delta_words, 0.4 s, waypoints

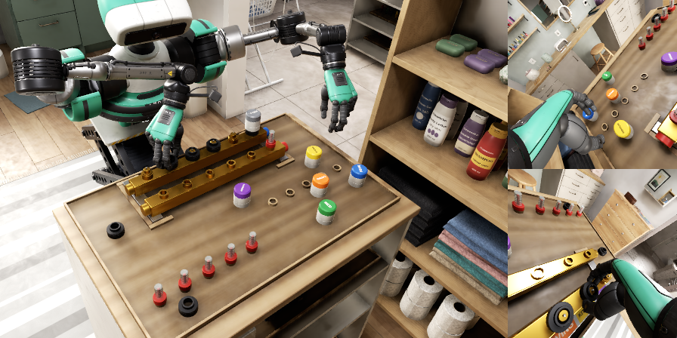R -168 762 893, 1 100 0, -39 0 -92, 35, tips 14 24 124, 24 72 125, 7 74 126, -10 43 56, -22 42 51. L 246 685 990, -1 100 0, -30 0 95, 47, tips 15 -16 124, 24 -78 125, 6 -78 125, -10 -40 66, -21 -39 59. Base. Camera 1707, 4 66 75, 100 -6 0

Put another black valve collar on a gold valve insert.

R away 2 tipaway 0 open 12t500493500i499507500m499505499r500499503l500499503 L up 1 open 1t500500500i500500500m500499500r500500500l500500500 B500500500
